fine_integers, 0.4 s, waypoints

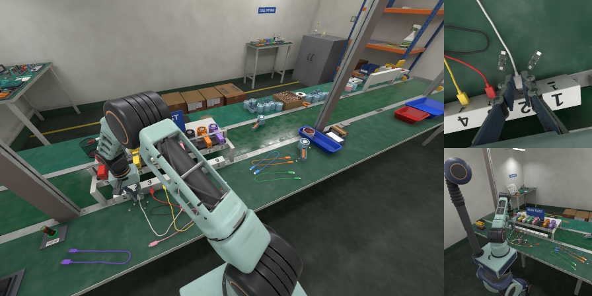R 538 274 42, 3 0 -100, 2 100 0, 15. Base. Camera -5 99 717, 67 -32 -67, -43 -90 0
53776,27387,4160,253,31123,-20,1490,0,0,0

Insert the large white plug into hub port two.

55270,27409,4179,240,31010,19,710,-10,0,2
